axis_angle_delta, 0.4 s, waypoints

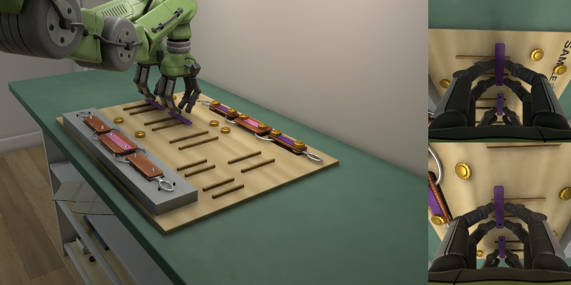R 533 92 51, 0 0 -100, -100 0 0, 13, tips 19 -15 147, 18 15 146, -18 15 147, -18 -15 147. L 529 223 51, 0 0 -100, 100 0 0, 13, tips 19 15 146, 18 -15 147, -18 -14 146, -18 15 147. Base. Camera -7 -791 442, 54 72 -43, 81 -59 2

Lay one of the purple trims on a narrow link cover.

right position: 0.0 0.0 -1.7; rotation: 0.49 -0.53 0.69 0.3; thumb: 0.0 0.0 0.0; index: 0.0 0.1 0.0; middle: 0.0 0.0 0.0; ring: 0.0 0.0 0.0
left position: 0.0 0.0 -1.7; rotation: 0.07 0.05 -1.00 0.5; gripper: 1.3; thumb: 0.0 0.0 0.1; index: 0.0 0.0 0.0; middle: 0.0 0.0 0.1; ring: 0.0 0.0 0.0
base: 0.0 0.0 0.0
